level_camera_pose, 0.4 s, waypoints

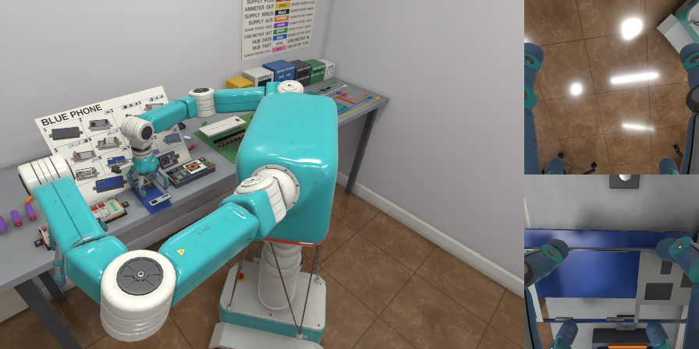R -341 682 785, -1 100 0, 3 0 100, 92, tips 0 -52 124, 53 0 123, 0 54 124, -53 0 123. L -361 574 425, 0 100 0, 19 0 98, 126, tips 0 73 123, 73 0 123, 0 -73 123, -73 0 123. Base. Camera 729, 3 62 79, 100 -6 0
R415670446499600500503500600092t500500500i500500500m500500500r500500500 L410643356500600500519500598126t500500500i500500500m500500500r500500500 B500500500

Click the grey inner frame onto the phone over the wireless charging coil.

R422667453499600501480499598077t500513499i480500499m500482500r518500499
